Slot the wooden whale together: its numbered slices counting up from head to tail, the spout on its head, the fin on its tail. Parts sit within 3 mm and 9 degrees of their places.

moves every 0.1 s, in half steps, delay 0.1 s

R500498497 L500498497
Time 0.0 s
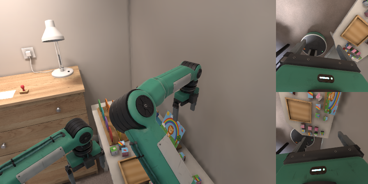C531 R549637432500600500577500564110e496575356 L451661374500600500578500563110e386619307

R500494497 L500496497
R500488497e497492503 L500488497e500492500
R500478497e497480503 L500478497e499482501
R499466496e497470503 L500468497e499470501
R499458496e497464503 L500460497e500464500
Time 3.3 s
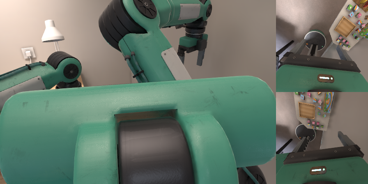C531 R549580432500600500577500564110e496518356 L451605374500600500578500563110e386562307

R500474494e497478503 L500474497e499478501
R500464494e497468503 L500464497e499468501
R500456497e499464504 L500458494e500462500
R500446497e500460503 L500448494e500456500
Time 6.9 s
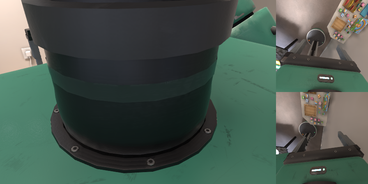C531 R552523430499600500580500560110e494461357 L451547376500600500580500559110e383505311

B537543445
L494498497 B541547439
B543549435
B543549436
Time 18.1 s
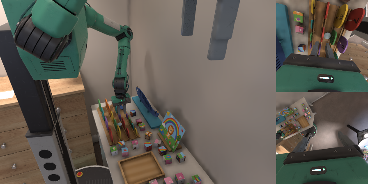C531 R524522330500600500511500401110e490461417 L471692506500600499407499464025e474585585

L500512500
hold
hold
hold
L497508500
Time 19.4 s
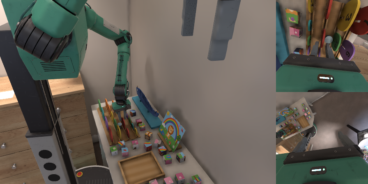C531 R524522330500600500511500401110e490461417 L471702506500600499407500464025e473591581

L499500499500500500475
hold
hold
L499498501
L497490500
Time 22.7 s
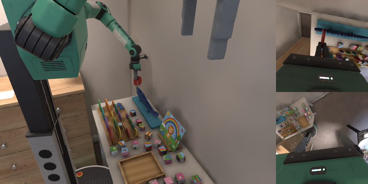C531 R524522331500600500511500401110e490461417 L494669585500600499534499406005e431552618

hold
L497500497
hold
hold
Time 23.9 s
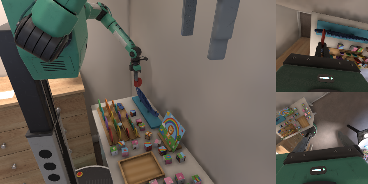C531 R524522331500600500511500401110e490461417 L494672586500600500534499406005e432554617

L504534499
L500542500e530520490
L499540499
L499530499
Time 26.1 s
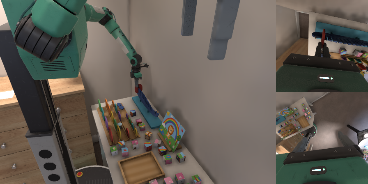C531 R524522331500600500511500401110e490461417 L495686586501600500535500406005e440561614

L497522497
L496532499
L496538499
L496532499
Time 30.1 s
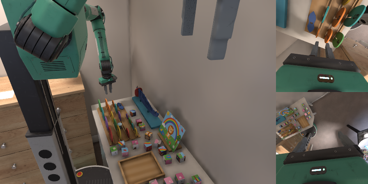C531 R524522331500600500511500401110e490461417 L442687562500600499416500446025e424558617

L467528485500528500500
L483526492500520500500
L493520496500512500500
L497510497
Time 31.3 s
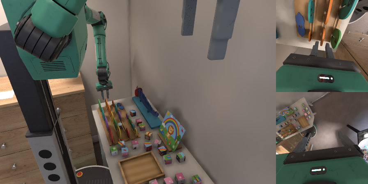C531 R524522331500600500511500401110e490461417 L437697560500600499407500464025e428566615

L499518499
hold
L497500500500500500500
hold
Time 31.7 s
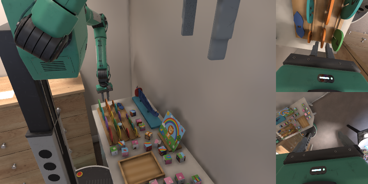C531 R524522331500600500511500401110e490461417 L437701560500600500407500464025e429569614

L499500499500500500475
hold
hold
hold
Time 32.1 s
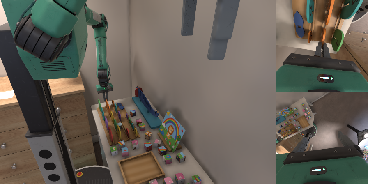C531 R524522331500600500511500401110e490461417 L437701560500600500407500464005e429570614

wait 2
L497490497
L497478497
L499466499500494500500
L503458500500484500500
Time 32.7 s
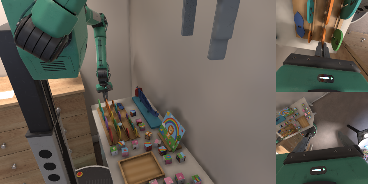C531 R524522331500600500511500401110e490461417 L437699560500600500407500464005e428568614

L510450501500474500500
L516444504500466500500
L524442507500464500500
L533444510500462500500
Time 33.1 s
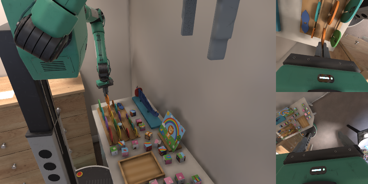C531 R524522331500600500511500401110e490461417 L439689561500600500414500448005e423561617

L541448512500462500500
L543454514500462500500
L547458515500462500500
L551462516501462499500
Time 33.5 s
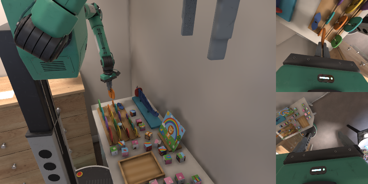C531 R524522331500600500511500401110e490461417 L447678564499600499432499427005e419553619

L554464516501462499500
L554468516499464499500
L554472519499464499500
L557474519500462500500
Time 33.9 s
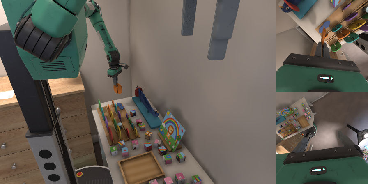C531 R524522331500600500511500401110e490461417 L459671568500600499454499411005e417550619

L558476518501462499500
L560478519501462499500
L560482519500462500500e523500500
L558484521500464500500e531502497
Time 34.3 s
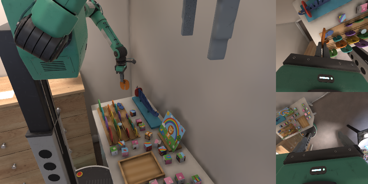C531 R524522331500600500511500401110e490461417 L471666572501600499480499402005e419549619

L560486519501464499500
L560490519500462500500
L560494519500462500500
L560498519500464500500
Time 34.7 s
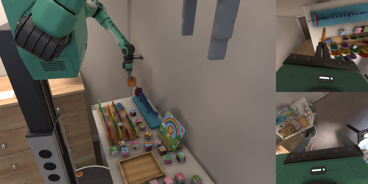C531 R524522331500600500511500401110e490461417 L484664577500600499508499400005e424550619

L551504516501468499500
L538512512501472499500
L521520507501480499500
L509524503
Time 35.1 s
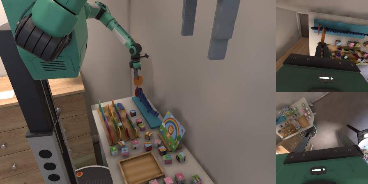C531 R524522331500600500511500401110e490461417 L495665581500600499531499405005e430553618

L500520500
hold
L497500497
hold
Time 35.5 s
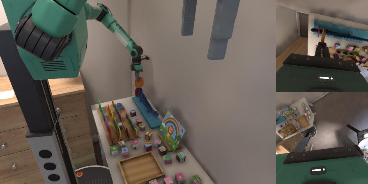C531 R524522331500600500511500401110e490461417 L496670581501600500535499406005e433555617

hold
L499510499
L499522499
L497536497
L497542497500500500500
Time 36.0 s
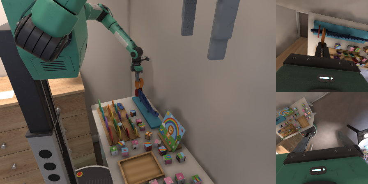C531 R524522331500600500511500401110e490461417 L496673581501600500535499406005e435557616

L497544497
L497542497
L497534497
L496522499
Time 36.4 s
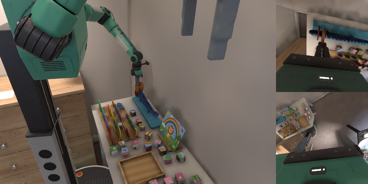C531 R524522330500600500511500401110e490461417 L496681581501600500535499406005e437561615

L497510500e513504496
L497506500
L499506499
L499508496
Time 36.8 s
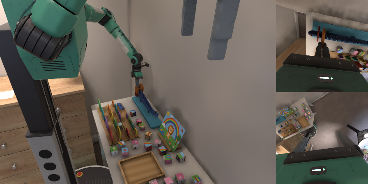C531 R524522330500600500511500401110e490461417 L496683581501600499535499406005e439561614

hold
hold
hold
hold
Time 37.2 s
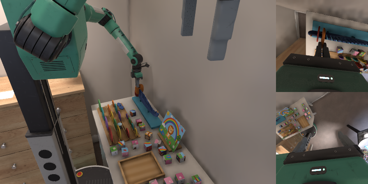C531 R524522331500600500511500401110e490461417 L496684581501600500535500406005e439562614

L497508497
L497518497
L499528499
L499532499
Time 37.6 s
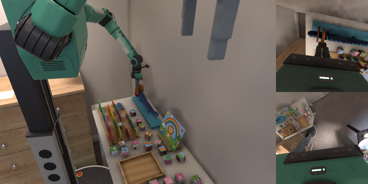C531 R524522330500600500511500401110e490461417 L496686581501600500535500406005e440563613

L499534499
L499532499
L497524497
L497514497
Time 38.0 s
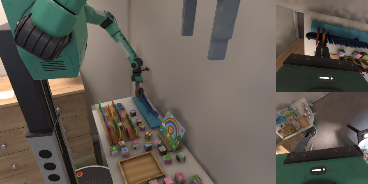C531 R524522331500600500511500401110e490461417 L496692581501600499535499406005e442567612

L497506497
hold
hold
hold
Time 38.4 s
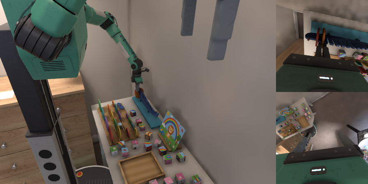C531 R524522330500600500511500401110e490461417 L496693581501600500535500406005e443568611

L497502497
L497500497499500501510
L497500497499500501507
hold
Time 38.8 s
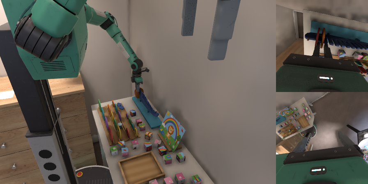C531 R524522331500600500511500401110e490461417 L496694581500600499535499406015e443568611

hold
L499494499
L500482497
L499470496
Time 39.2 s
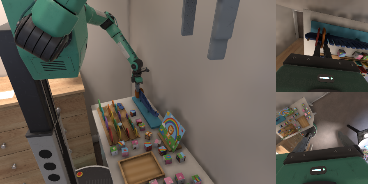C531 R524522331500600500511500401110e490461417 L496693581500600499535499406012e443568611

L497454492501504499500
L493446482500510500500
L485454458500520500500e499478507
L480470432500530500500
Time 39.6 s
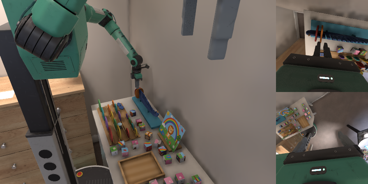C531 R524522331500600500511500401110e490461417 L496684578501600499530499405012e439563613

L475484417500536500500
L474490413500538500503
L472494411500538500500
L472494411500538500504
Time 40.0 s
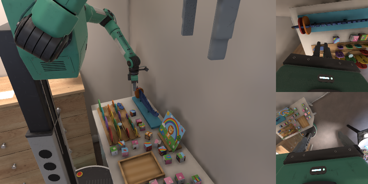C531 R524522331500600500511500401110e490461417 L491681562501600499505499400015e441563613

L469496411500540500500
L472498411500540500503e542524477
L472500411501540501500e549526473
L474500410501538501500e549532470
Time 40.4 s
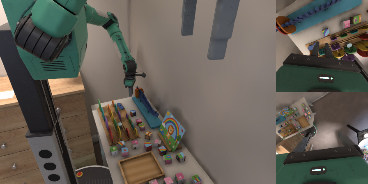C531 R524522331500600500511500401110e490461417 L485680543501600499476500403020e448568609

L472502411500538500500e548536466
L471502413500540500505
L472502411500540500500
L472506411500538500500
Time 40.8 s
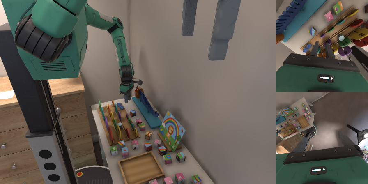C531 R524522330500600500511500401110e490461417 L479681523500600500446500416025e460577600

L471508413499538501500
L472508414500540500500e555536439
L474510413500540500500e559536432
L475512414500538500500e554538427
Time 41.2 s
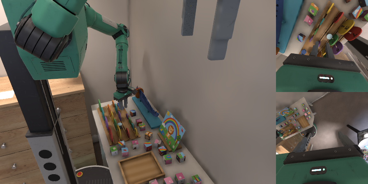C531 R524522330500600500511500401110e490461417 L474683507500600500427500432025e468584591

L474516418500536500500e546538427
L475518422500536500500
L478522434500532500500
L481526448500526500500
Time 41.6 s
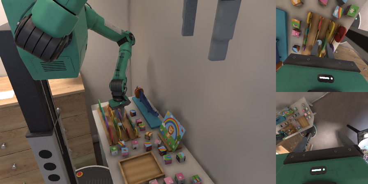C531 R524522330500600500511500401110e490461417 L469687490500600500412500453025e478592576

L488526469500518500500
L494522486500510500500
L497512497
hold
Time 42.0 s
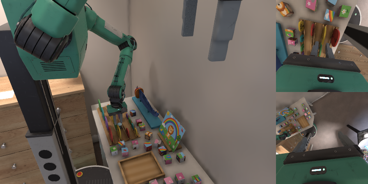C531 R524522330500600500511500401110e490461417 L467692484500600500407500464025e481597567

hold
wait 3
L497500503
hold
L497500503
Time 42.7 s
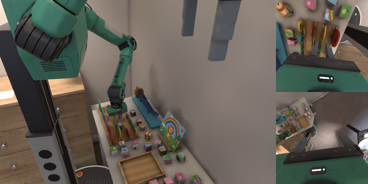C531 R524522330500600500511500401110e490461417 L467692484500600500407500464025e480597567

hold
hold
hold
L496508499
L494516497499502501500
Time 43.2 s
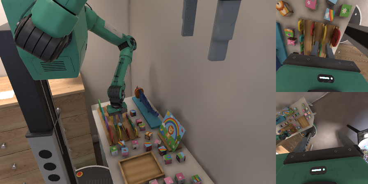C531 R524522330500600500511500401110e490461417 L467692484500600500407500464025e480597567

L493524499
L494528497
L496526499e498508490
L497518500e501504493
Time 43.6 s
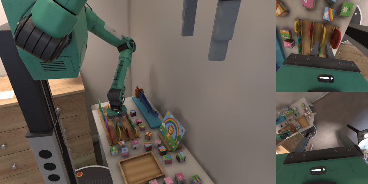C531 R524522330500600500511500401110e490461417 L466698484499600499407499464025e479599566

L500508500
L497502500
hold
L499500501499500499475
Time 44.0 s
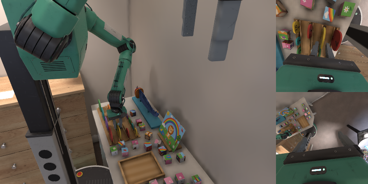C531 R524522330500600500511500401110e490461417 L466699483499600499407499464025e479600565

hold
L497498500
hold
L497496500
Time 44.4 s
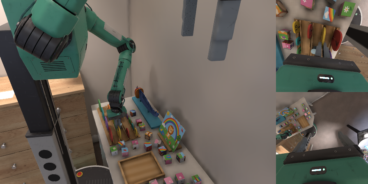C531 R524522330500600500511500401110e490461417 L466700484500600499407499464005e479600565

L497486500
L497470500500498500500
L499450501500492500500
L500434506500484500500
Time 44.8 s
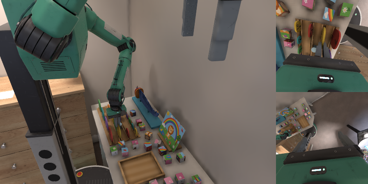C531 R524522330500600500511500401110e490461417 L466695484500600499407499463005e479599566

L506422520500472500500e502466538
L510414532500464500500
L516416549501462501500
L519426563500462500500
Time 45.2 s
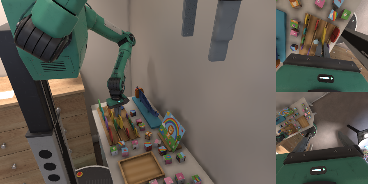C531 R524522330500600500511500401110e490461417 L467679488500600499417499445005e479593574

L523438576500460500500
L525446583500460500500
L526456587500460500500e448438575
L529464590501460499500e444438571
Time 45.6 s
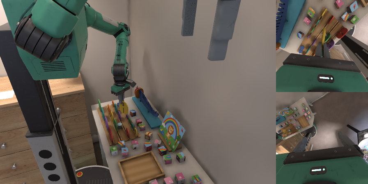C531 R524522330500600500511500401110e490461417 L473666504500600498436499423005e470582591

L531470592500460500500e440438564
L529476593500462500500
L531480594500462500500
L529484596500460500500
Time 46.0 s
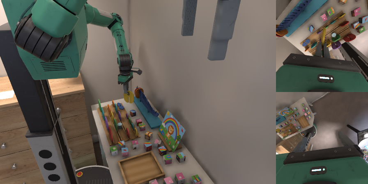C531 R524522330500600500511500401110e490461417 L480661524500600499460499408005e457569605

L529488596500460500500
L529494596503460500500
L531498594503460500500
L531500594501462499500
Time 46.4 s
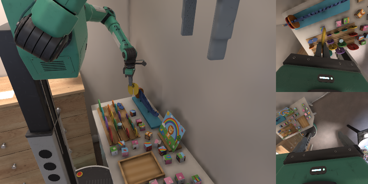C531 R524522331500600500511500401110e490461417 L487659545500600499488499401005e443560613

L531504594500462500500
L531506592500462500500e476476510
L528510586501464499500
L526514576501468499500
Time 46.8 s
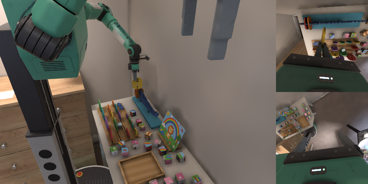C531 R524522331500600500511500401110e490461416 L494660565500600499516499401005e435555617

L519520561500472500500
L513524544500478500500
L506528523501488499500
L501526507
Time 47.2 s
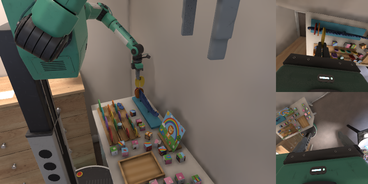C531 R524522331500600500511500401110e490461417 L498665577500600499534499406005e433554617

L499514499
L497504497
L497498497500500500500
hold
hold
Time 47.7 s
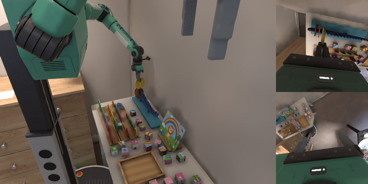C531 R524522331500600500511500401110e490461417 L498668577501600499535499406005e434556616

hold
hold
L499496496
L500496494
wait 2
